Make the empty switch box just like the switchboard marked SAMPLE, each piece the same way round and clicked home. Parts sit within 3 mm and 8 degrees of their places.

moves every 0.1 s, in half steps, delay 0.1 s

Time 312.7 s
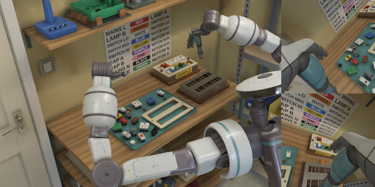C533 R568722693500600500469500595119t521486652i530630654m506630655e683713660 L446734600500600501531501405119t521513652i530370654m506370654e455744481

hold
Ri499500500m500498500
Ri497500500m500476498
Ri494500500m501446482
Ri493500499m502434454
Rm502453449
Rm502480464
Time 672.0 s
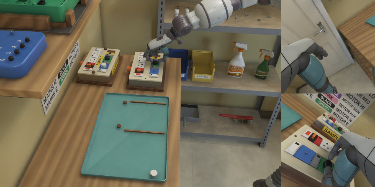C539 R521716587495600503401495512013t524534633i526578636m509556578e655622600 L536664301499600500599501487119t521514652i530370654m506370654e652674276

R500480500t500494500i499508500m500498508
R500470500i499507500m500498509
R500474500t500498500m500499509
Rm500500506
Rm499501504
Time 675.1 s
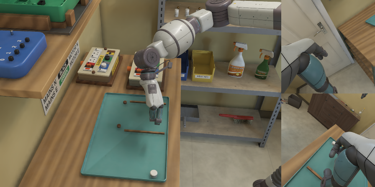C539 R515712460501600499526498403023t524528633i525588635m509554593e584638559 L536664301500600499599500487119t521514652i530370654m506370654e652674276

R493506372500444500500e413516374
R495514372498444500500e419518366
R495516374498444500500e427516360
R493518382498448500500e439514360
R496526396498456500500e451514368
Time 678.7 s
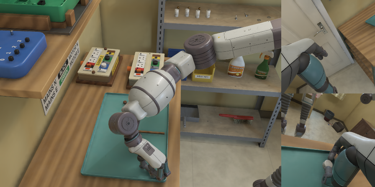C539 R513734416503600497581496441010t524535633i527577636m509554592e561652504 L536664301499600500599500487119t521514652i530370654m506370654e652674276

Rt500504499i501495498m500500496
Rm500500496
Rt500505498i501493497m500500496
Rt500506498m500500497
Ri501492497m500500497
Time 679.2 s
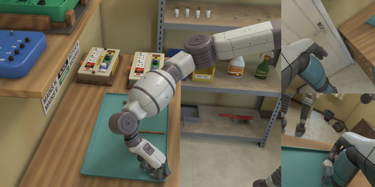C539 R513734416503600497581496441009t525535633i527577636m509554586e561652504 L536664301499600500599500487119t521514652i530370654m506370654e652674276

R500488500t499507497m500501497
R500466502
R500438508500504500500t500508497i502491496m500501497
R500416520500510500500e496456548
R500412548502524500500e506452582
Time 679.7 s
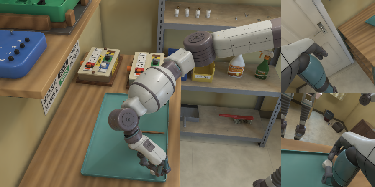C539 R513726417503600498580496440010t524536633i527577636m509555581e561647510 L536664300499600500599500487119t521514652i530370654m506370654e652674276

R502420582502540498500t500509497i501490495m500500498e527458622
R505442612500554498500e549472650
R505458628500562498500e567476658
R505468632500564500500e581478654
R505478632500566500500e591480644
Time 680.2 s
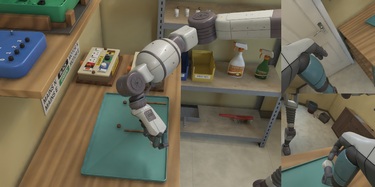C539 R514709441502600499549498413010t524535634i526576636m509555579e573638545 L536664301499600500599501487119t521514652i530370654m506370654e652674276

R507486632500566500500e597480634
R505488634500566500500e603476622
R505492634500564500500e605474610
R505494634500564500500e606472597
R505496634500566500500e606472587
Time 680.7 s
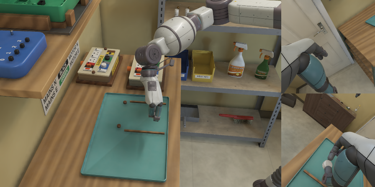C539 R515706474501600499493499400010t524535634i526576636m509555579e599631575 L536664301499600500599501487119t521514652i530370654m506370654e653674276

R505494632500566502500e608472579
R505496632500564502500e604472568
R507498632500564502500e600472558
R505498634500566502500e596472550
R505502632500566502500e592476542
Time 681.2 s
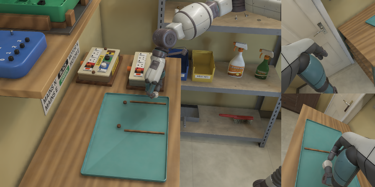C539 R517705508499600499439499421010t524535634i526576636m509555579e625624591 L536664301499600500599501487119t521514652i530370654m506370654e652674276

R505502632500566502500
R505500632502566502500
R505504632502566502500
R503506632500564502500
R503508626500562502500
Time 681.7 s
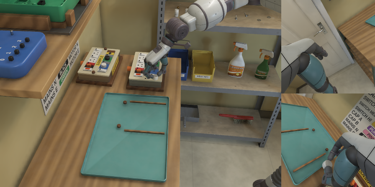C539 R518705542498600499405498468010t524535634i526576636m509555579e645621598 L536664301499600500599501487119t521514652i530370654m506370654e653674276

R503510614502556502500e540490510
R502516592502546502500
R500520570502536502500
R500526546502524500500
R500528524502512500500
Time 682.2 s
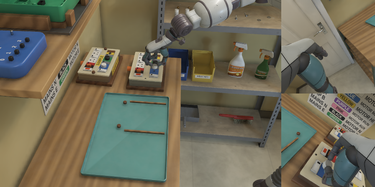C539 R519710567496600499401496511010t524535634i526576636m509555579e651620599 L536664301499600500599501487119t521514652i530370654m506370654e652674276

R498522510502504500500
R500512502
hold
hold
hold
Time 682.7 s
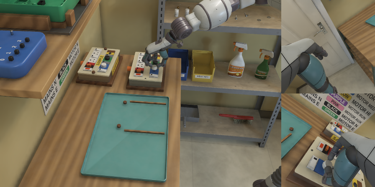C539 R519712569496600500401496512010t524535634i526576636m509555579e651621599 L536664301499600500599500487119t521514652i530370654m506370654e652674276

R500502498502500500500
R498502496504500502500
R498504496504500502500
R498508498
R500510498
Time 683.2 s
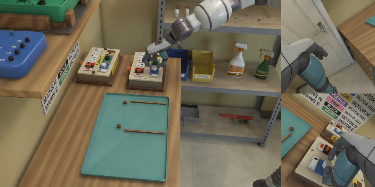C539 R519714568495600502401495512010t524535634i526576636m509555579e650622599 L536664301499600500599500487119t521514652i530370654m506370654e652674276

R500510500
R500510500
R500510500
R500512498
R500512500
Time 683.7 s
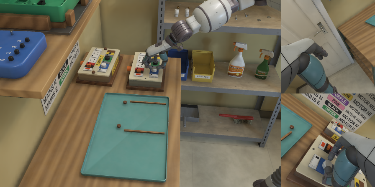C539 R519716568495600502401495512010t524535634i526576636m509555579e650623599 L536664301499600500599500487119t521514652i530370654m506370654e652674276

R500508500
hold
hold
R500510500
R500516500
R500522500
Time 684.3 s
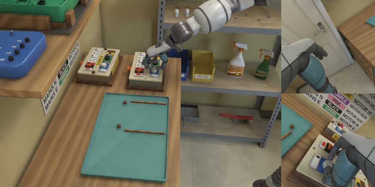C539 R519717568495600502401495512010t524536633i526576636m509555579e649623598 L536664301499600500599501487119t521514652i530370654m506370654e652674276

R500528500
R500528500
R500524500
R500512500
R500502500
